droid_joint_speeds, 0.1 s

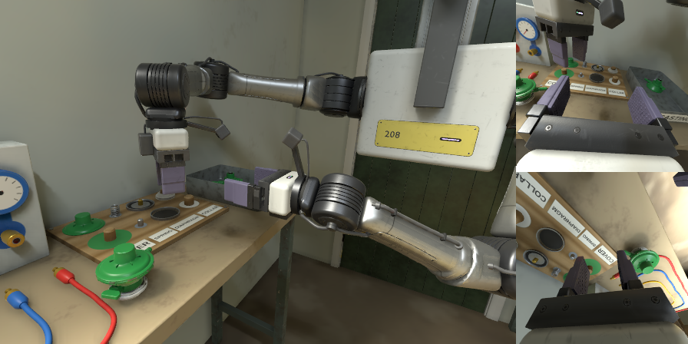R joints 101 60 -105 95 95 -84 63, 536 -388 138, -1 0 -100, 49 87 0, 46. L joints 37 -7 -52 87 78 -36 135, 453 -270 140, 5 -100 0, -100 -5 0, 94. Torso joints 254. Base. Camera 842 -6 294, -82 -51 -27, -53 84 4

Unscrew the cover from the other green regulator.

[-0.03, -0.64, -0.03, -0.85, 0.16, 0.02, 0.11, 0.51, 0.01, 0.00, 0.00, 0.03, -0.03, -0.01, 0.05, 0.00, -0.012, 0.000, 0.000, 0.00]
